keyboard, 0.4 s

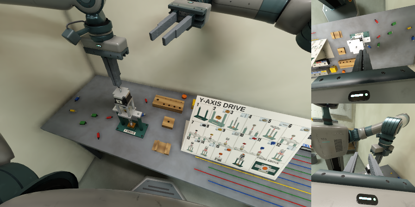R 12 137 371, -66 26 -70, -73 0 69, 40. L -152 298 357, 0 100 0, -95 0 33, 3. Base. Head 9 50. Camera 1397, 0 77 64, 100 0 0

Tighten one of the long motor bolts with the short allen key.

L> a1 w1 e49 x3
